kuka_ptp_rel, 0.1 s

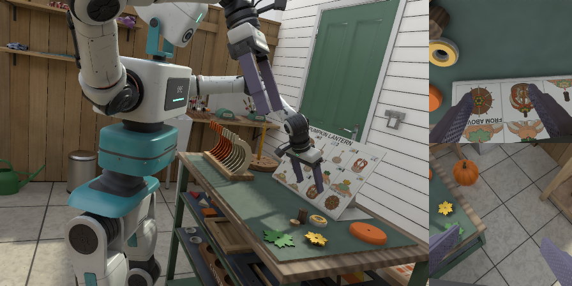R joints 153 51 -112 113 107 -90 66, 441 -252 401, 49 -9 -87, -17 -99 0, 128. L joints 104 18 -119 80 75 -77 -72, 624 198 110, 39 37 -84, -68 73 0, 86. Torso joints 402. Base. Camera 459 -904 459, -18 95 -24, 96 22 16

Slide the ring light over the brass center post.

L: PTP_REL {A1 -2.00, A2 -3.83, A3 -0.21, A4 -3.86, A5 -1.61, A6 0.40, A7 0.26}
